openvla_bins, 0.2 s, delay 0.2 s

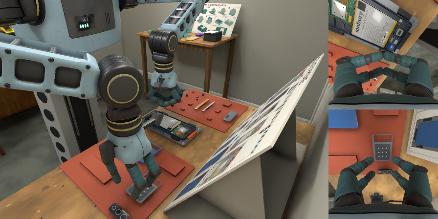R -66 145 424, 1 86 51, 75 33 -57, 39, tips 19 -28 131, 19 27 131, -19 27 131, -19 -28 131. L 3 -14 722, 3 84 54, -97 -11 23, 0, tips 19 7 109, 19 -8 109, -19 -6 108, -19 7 108. Base. Camera 405, -2 -86 -51

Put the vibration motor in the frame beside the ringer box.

128 128 128 128 128 128 88 128 128 128 128 128 128 128 128 128 128 128 128 120 141 126 127 158 146 0 128 128 128 128 128 128 128 128 128 128 128 128 128 128 128
